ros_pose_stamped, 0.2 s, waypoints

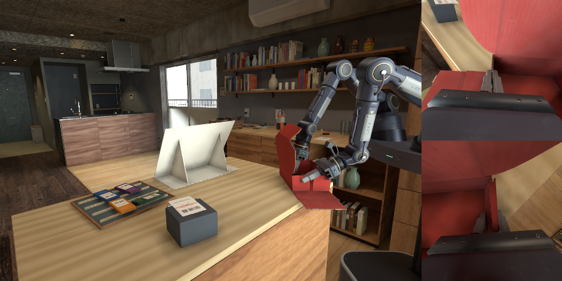R 553 -60 823, 25 2 -97, 0 -100 -2, 23. L 571 153 857, 88 -1 -48, -1 -100 0, 2. Base. Camera 906 1086 1206, 5 -98 -19, -100 -4 -2
right_pose: {position: {x: 0.5526, y: -0.0601, z: 0.8227}, orientation: {x: -0.992, y: 0.000, z: -0.128, w: 0.008}}
right_gripper: {position: 0.0228}
left_pose: {position: {x: 0.5710, y: 0.1533, z: 0.8573}, orientation: {x: 0.861, y: -0.004, z: 0.509, w: 0.002}}
left_gripper: {position: 0.0022}
base: {forward: 0.0000, left: 0.0000, turn_left: 0.000}

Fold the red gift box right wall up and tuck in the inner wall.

right_pose: {position: {x: 0.5527, y: -0.0645, z: 0.8210}, orientation: {x: -0.992, y: -0.006, z: -0.130, w: -0.001}}
right_gripper: {position: 0.0154}
left_pose: {position: {x: 0.5718, y: 0.1529, z: 0.8525}, orientation: {x: 0.861, y: -0.004, z: 0.509, w: 0.003}}
left_gripper: {position: 0.0000}
base: {forward: 0.0000, left: 0.0000, turn_left: -0.001}
